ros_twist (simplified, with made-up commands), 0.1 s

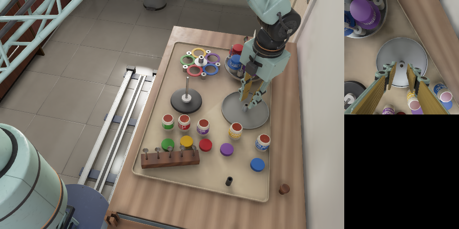R 501 -717 898, 0 1 -100, -64 -77 -1, 33. Camera -180 -590 1684, 57 13 -81, 23 -97 0

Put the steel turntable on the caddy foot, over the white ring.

twist: {linear: {x: -0.001, y: 0.000, z: -0.093}, angular: {x: 0.00, y: 0.00, z: 0.00}}
gripper: {position: 0.032}
